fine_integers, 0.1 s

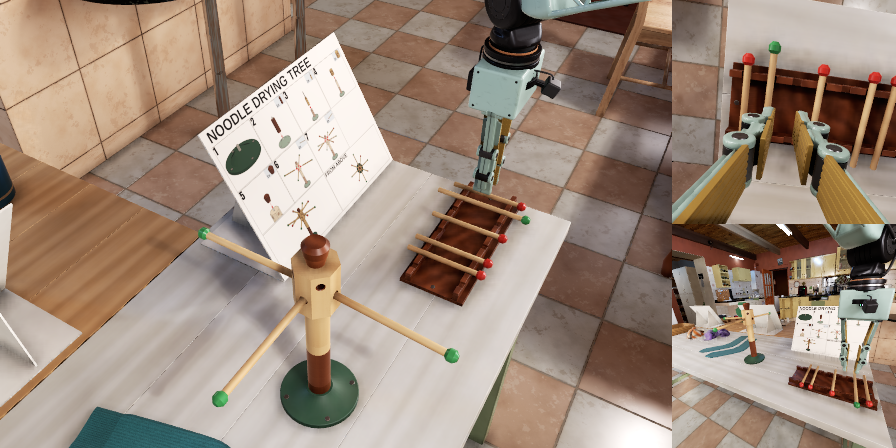R 898 -554 114, -1 2 -100, 0 100 2, 23. Camera 653 400 856, 38 -63 -67, -86 -51 0
89779,-55365,11428,72,-31334,-325,2325

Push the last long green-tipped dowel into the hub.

90109,-57342,9717,67,-31477,13,2325
